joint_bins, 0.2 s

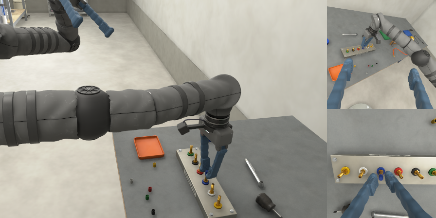R joints 87 -6 -94 24 -120 103 -20, 704 -31 920, 0 1 -100, -30 95 1, 16. L joints 61 54 -3 141 -117 111 18, 385 179 1274, 56 -64 -53, -53 -77 37, 124. Camera 467 -668 1469, 13 87 -47, 99 -12 5

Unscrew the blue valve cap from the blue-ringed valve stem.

127 128 131 128 123 129 219 33 127 128 129 128 128 128 128 255
